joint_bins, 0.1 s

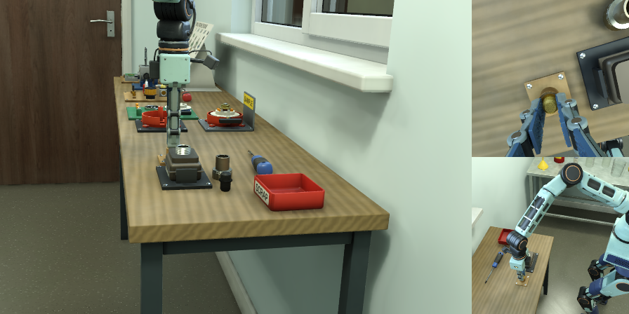R joints -10 63 49 86 -54 56 -116, 460 368 857, 1 0 -100, 19 -98 0, 19. Torso joints 397. Base. Camera 587 -805 1139, 1 96 -26, 100 0 4

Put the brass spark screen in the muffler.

129 125 130 128 130 131 125 28 128 128 128 128
